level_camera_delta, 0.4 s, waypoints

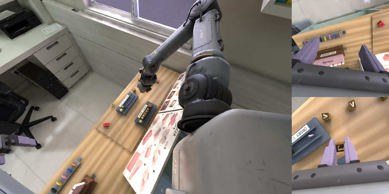R -20 694 458, -18 95 26, 82 0 57, 21. L -470 465 39, 1 100 6, 83 -4 56, 94. Base. Head -81 60. Camera 795, 0 87 50, 100 0 0

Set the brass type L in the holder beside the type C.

R443500462500559500479 L500500500 B500500500
